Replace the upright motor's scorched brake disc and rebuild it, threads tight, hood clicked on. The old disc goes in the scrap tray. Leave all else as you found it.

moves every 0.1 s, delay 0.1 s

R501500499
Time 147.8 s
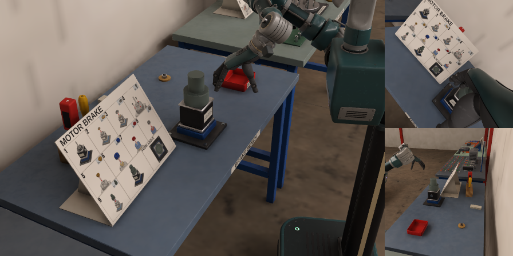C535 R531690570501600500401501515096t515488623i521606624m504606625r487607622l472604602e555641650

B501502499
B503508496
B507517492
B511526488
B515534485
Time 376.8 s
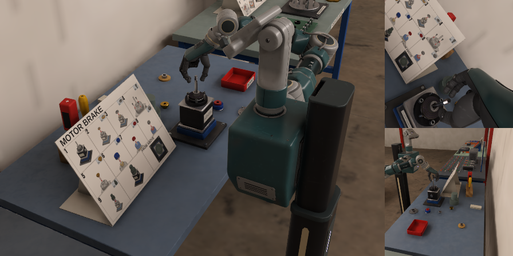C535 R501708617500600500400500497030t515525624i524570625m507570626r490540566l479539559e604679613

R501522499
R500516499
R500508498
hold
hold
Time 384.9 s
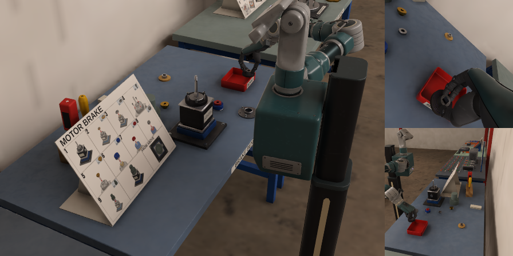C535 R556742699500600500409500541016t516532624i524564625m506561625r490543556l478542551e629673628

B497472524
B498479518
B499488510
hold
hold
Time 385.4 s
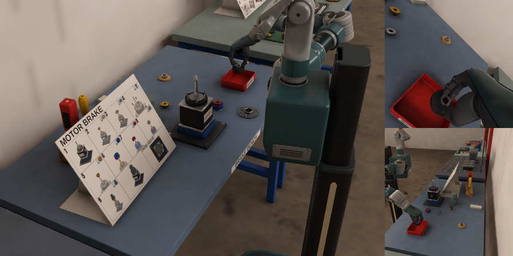C535 R548742709500600500406500533016t516532624i524564625m506561625r490543556l478542551e626673645

R500507494 B500500500
R499517491
R499523493
R499523495
R499521496
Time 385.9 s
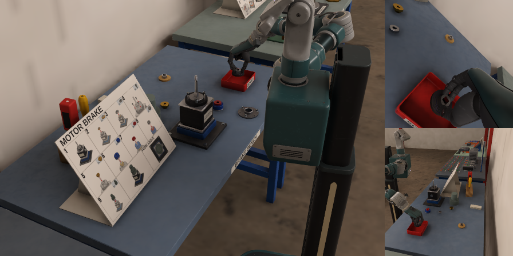C535 R547747707500600500406500533016t516532624i524564625m506561625r490543556l478542551e626673645

R500517498
R500510499
hold
hold
hold
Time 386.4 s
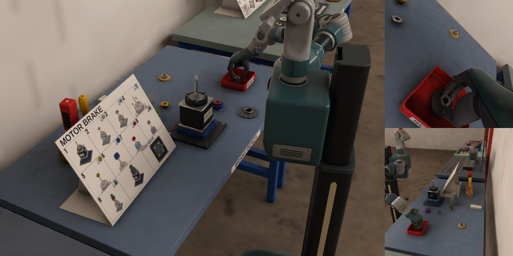C535 R547755706500600500406500533016t516532624i524564625m506561625r490543556l478542551e625675646

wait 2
R500501499
R500503499
R500505499
R499505499
R499505499
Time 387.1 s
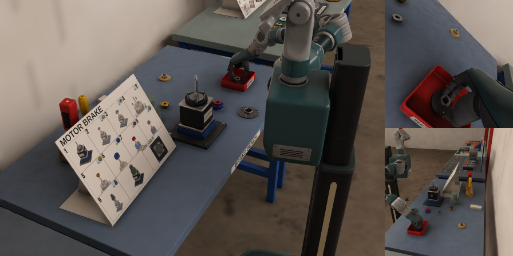C535 R547756707500600500406500533016t516531624i524564625m506561625r490543556l478542551e624675647

R500499499t502514495i498489497m500497499
hold
hold
hold
hold
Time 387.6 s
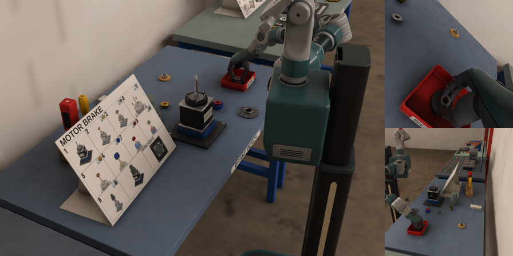C535 R548756707500600500406500533016t516532624i523564625m506561624r490543556l478542551e624676647

hold
Rt501508498i499494498m500499499
Rt500501500i500499500m500499500
Rt500499500i500501500m500501500
Rt500499500i500502500m500502500
Rt500498500i500502500m500503500
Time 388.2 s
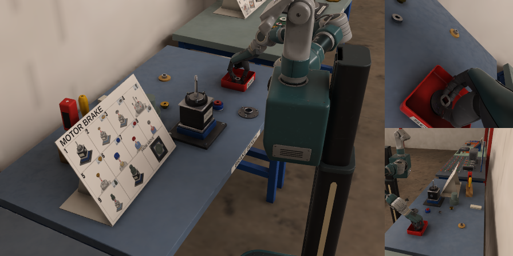C535 R548756707500600500406500533019t516530624i523566626m506562625r490543556l478542551e624675647

Rt500498500i500503500m500503500
Rt500494500i500505500m500507500r500499502l500499501
Ri500503500r500498506l501498505
Rm500505501r500499504l501497505
Rr500497504l500499504
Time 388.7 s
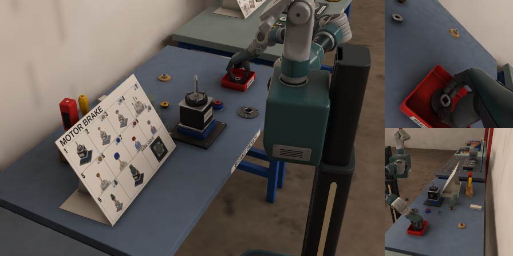C535 R548756707500600500406500533031t515524624i523571626m506569625r490541559l478540554e624675647

R499495498r500498504l500500503
R499485498
R496474499500501500500
R488466501500503500500r500500502l501500501
R475471504500505500500
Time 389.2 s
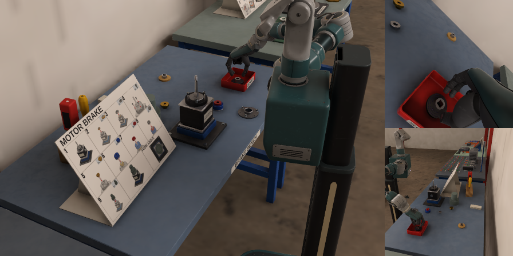C535 R546749707500600500406500534032t515524624i523571626m506571625r490539564l478540558e625674646

R460485507500508500500r500501501l500500501
R450497509500510500500r500501501l500499501
R447502509500511500500
R447502509500511500500
R448502508500511500500
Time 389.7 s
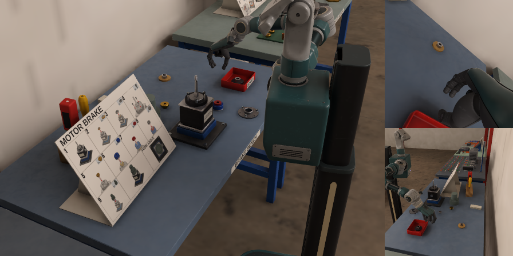C535 R524744711500600500413500549032t515524624i523571626m506571625r490540566l478539559e612672654

R448501508501512500500
R448501509501512501500
R448501509500511501500
R448502509500511500500
R448502509501511500500
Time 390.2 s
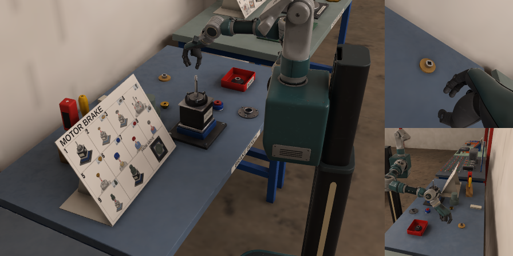C535 R496745717500600499424501565032t515524624i523571626m506571625r490540566l478539559e590683662

R448501509501511500500e442517500
R451502508500511500500
R453503508501510500500
R463509506501508500500
R479513503501505501500
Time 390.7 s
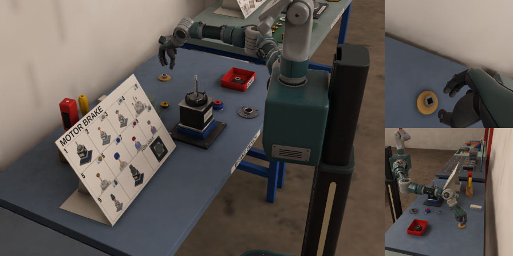C535 R469748722501600499438501579032t515524624i523571626m506571625r490540566l478539559e560692661

R494513501
R501507500
hold
hold
hold
hold
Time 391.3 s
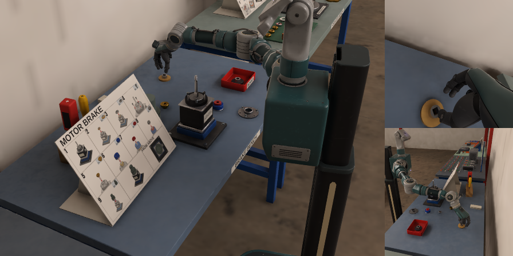C535 R466752723500600500441500580032t515524624i523571626m506571625r490540566l478539559e552694659

hold
R502498498
hold
R502498498
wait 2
R503499493t500498501i500501500m500501500
R505500488
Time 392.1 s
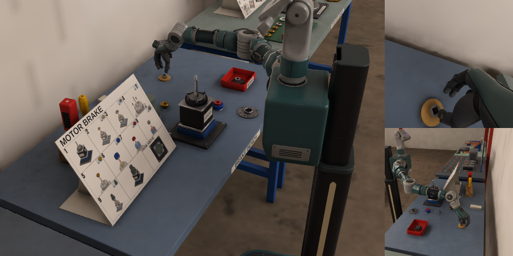C535 R466752723500600500440500580032t515524624i523571626m506571625r490540566l478539559e552694659

R506503487t500499500
R505506490
R502509493
R501509497
R500506498
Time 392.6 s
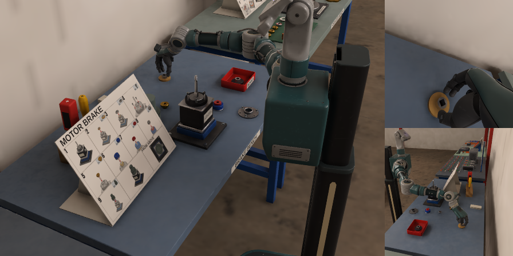C535 R468755718499600500441500580034t515522624i523572626m506572626r490540566l478539559e557695661

R501501499
hold
hold
hold
R500501499
R500503499
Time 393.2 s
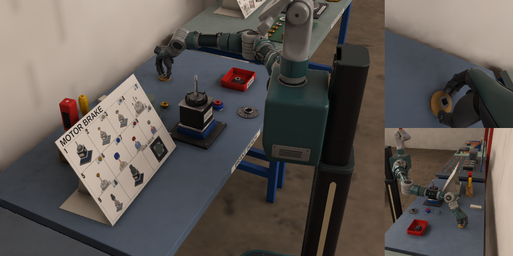C535 R468757718500600500440500580034t515522624i523572626m506572626r490540566l478539559e557695660

R501504498
R501503498
R501503499
R501499499
hold
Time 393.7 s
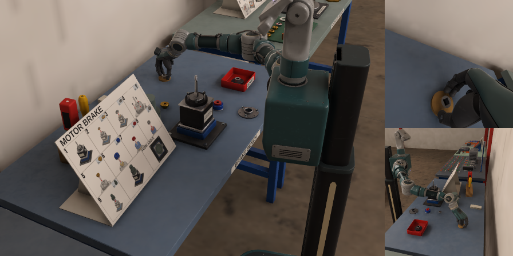C535 R468758718499600500440499580034t515522624i523572626m506571625r490540566l478539559e556696660

Rm500501500
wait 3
Rt500504500i500495500m500496500
Rt500509500i500489500m500490500
Rt500505500i500496500m500489500
R501499498t500505499i500496499m500501500
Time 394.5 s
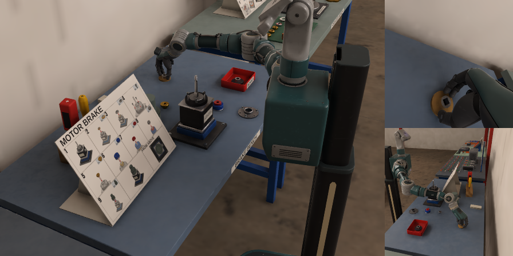C535 R468758718499600500440500580031t515523625i524570626m506568625r490540566l478539559e556696660

R501500498500500499500t500510498i499494498m500499499r500500498l500500498
Rt500510498i499494499m500498499r500500497l501500497
Rt500507499
Rt501507498r500500497l501501497
Rt501508498i500494498m500497499r500500497
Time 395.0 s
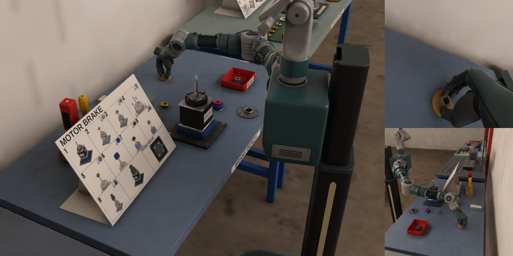C535 R468758718500600500441500580018t515531624i523564626m507563625r490540563l479539557e556696660

Rt502510497i499493498l500500498
Rt502511497m499496498r500500497l500500498
Rt502512497i499492498m499495498l500500498
R501498499t502512497r500501497l500501498
R501490499t502513497i499491498l500501498
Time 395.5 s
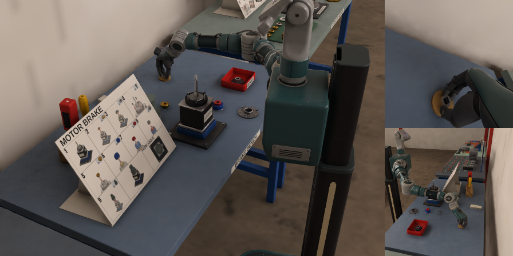C535 R468758718500600500440500580017t515531624i524564625m506562624r490540559l479540553e556696660

R501479498t502513496
R503467490500496501500i498490497r499501499l500501499
R507461481500492500500t501514496
R511462471500487500500t501514495i498489496m500495498
R513468463500483500500t502516495r500501499
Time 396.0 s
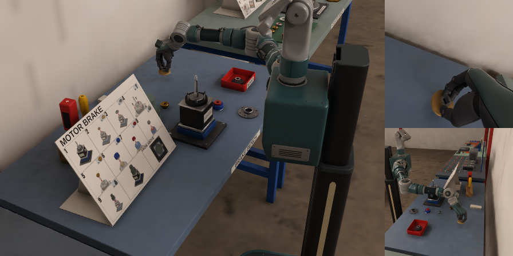C535 R469746715500600500436500577016t515532624i524564626m506562624r490541557l478541551e562692662

R514472460500481500500
R514473460500481500500r500501499
R513473460500481500500i498489497r500501499
R513473459500481500500
R514474459499480499500
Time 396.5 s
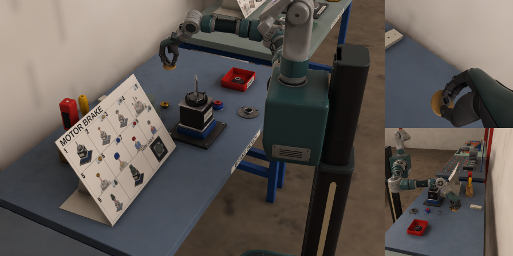C535 R475731696500600501415499553016t515532624i524564625m506562624r490543556l478541551e578686663

R514473460499480500500
R513473460499481500500
R513472459500481500500
R513473459500481500500
R514473460499481500500
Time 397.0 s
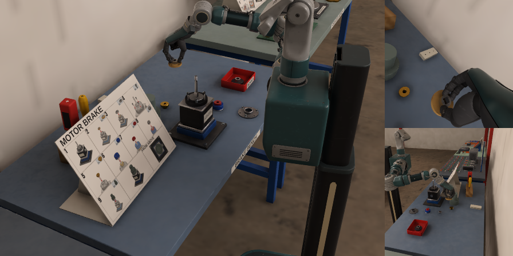C535 R482717675500600501402500521016t515532624i524564626m506562624r490543556l478541551e587682662

R514473460499481500500
R514473460500481499500
R513473459500480499500
R513473459499480500500
R512473461499481500500
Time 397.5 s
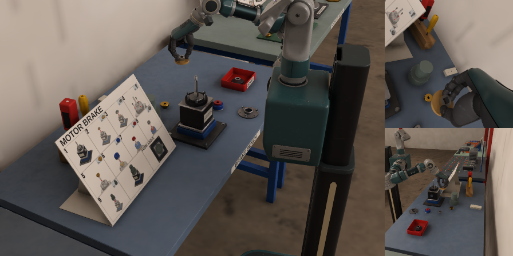C535 R489703654500600501401500486016t515532624i524564626m506562624r490543556l478541551e591680662

R512475464500483500500
R510480470500486500500
R507486478499490500500i498488496
R504492487499494500500
hold
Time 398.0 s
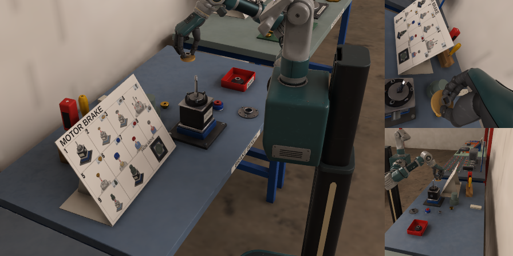C535 R494692638499600500409500460016t515532624i524564626m506562624r490543556l478541551e587680662

hold
hold
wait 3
R500500499
Rt502516495m501496499
hold
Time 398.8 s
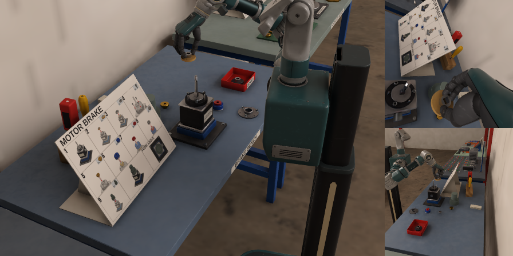C535 R494692637500600500409500458016t515532624i524564626m506562624r490543556l478541551e587680662

hold
B500502498
B502511491
B505526479
B508541466
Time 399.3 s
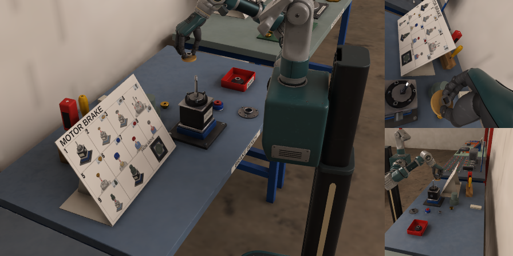C535 R495692637500600500409500459016t515532624i524564626m507562625r490543556l478541551e587680661

B510552457
B511558452
B511559451
B511555454
B510547460
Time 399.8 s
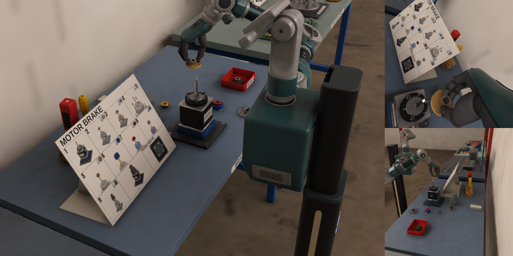C535 R499691622500600500403500475016t515532624i524564626m507562625r490543556l478541551e594680634

B507536469
B504522481
hold
hold
hold
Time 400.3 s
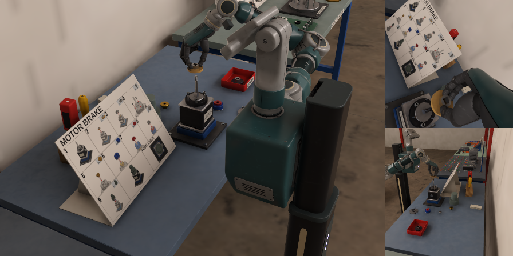C535 R500692616500600500402500483016t515532624i524564626m507562625r490543556l478541551e597680616

hold
hold
R499498496
hold
hold
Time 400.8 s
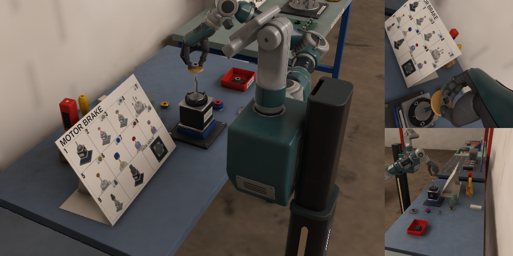C535 R501692617500600500402500482016t515532624i524564626m507562625r490543556l478541551e596680618

hold
R501505499
R501511499
R501514499
R500512499
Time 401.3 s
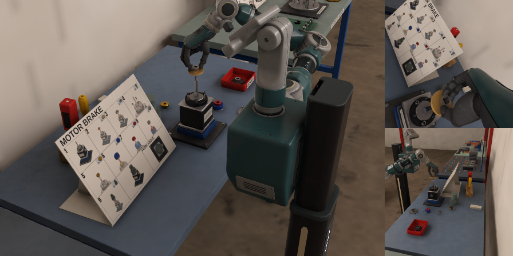C535 R501695617500600500402500482016t515532624i524564626m507562625r490543556l478541551e598680617

R500507499
hold
hold
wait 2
R501501499
R501503499
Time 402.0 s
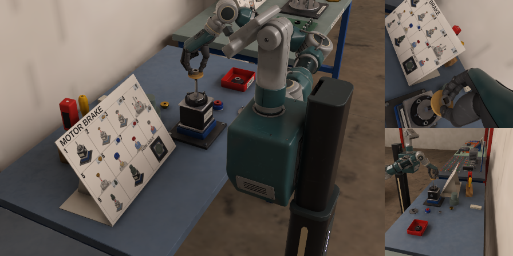C535 R501698617500600500402500482016t515532624i524564626m507562625r490543556l478541551e599680616

R500504499
R500504499
R500504499
R500504498
R500504498
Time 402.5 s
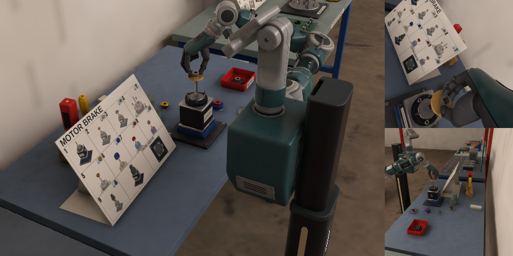C535 R501700617500600500402500482016t515532624i524564626m507562625r490543556l478541551e600680616

hold
R501501499
hold
hold
hold
R500507499
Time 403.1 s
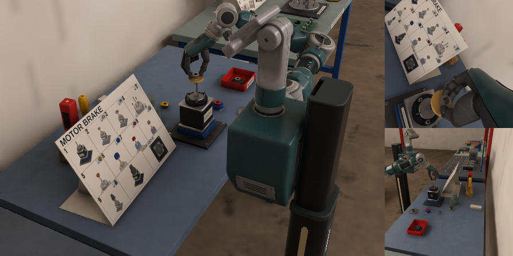C535 R501701617500600500402500482016t515532624i524564626m507562625r490543556l478541551e601680615

R500516499
R500522499
R500523498t503516495i498487496
R500519498
R500514499
